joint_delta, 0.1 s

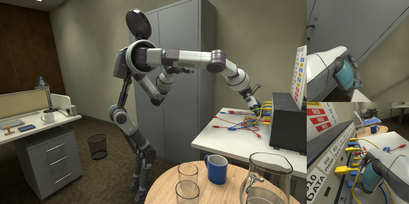R joints 105 39 -124 57 72 -92 -159, 773 -621 842, 30 -61 -73, -93 -35 -9, 0, tips 21 44 134, 27 72 136, 9 54 81. L joints 51 -3 -65 132 -54 -115 120, 532 -138 1160, 85 -40 -33, -42 -91 0, 7, tips 24 -39 133, 27 -78 135, 9 -54 93. Torso joints 492. Base. Camera -336 -1244 1251, 38 89 -24, 91 -40 -7

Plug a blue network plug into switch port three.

R493495501475500509484500t506521489i504479488m500500498 L500499500496501501501499t500500500i500500500m500500500 B500500500
